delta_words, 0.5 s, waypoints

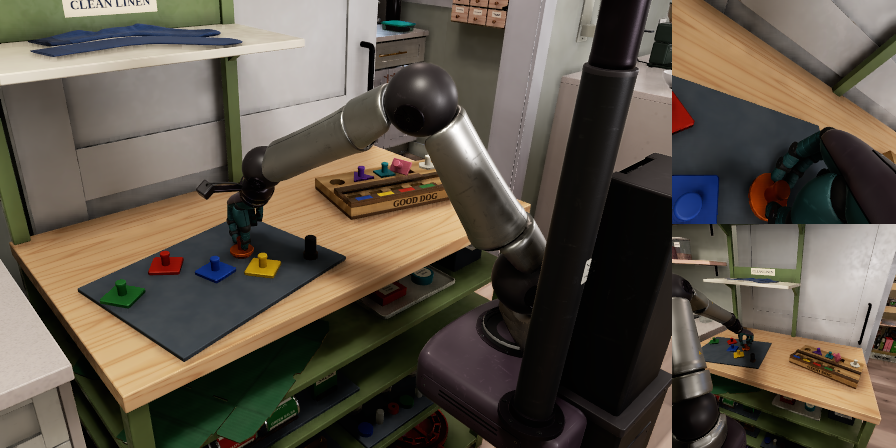R -186 580 1063, -1 100 3, -43 -3 90, 19, tips 15 30 125, 24 63 125, 6 64 125, -10 40 66, -22 39 59. Base. Camera 625, 1 45 89, 100 -2 0

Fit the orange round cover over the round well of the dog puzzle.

R right 1 down 2 close 19t500507499i499495500m500495500r500501500l500500500
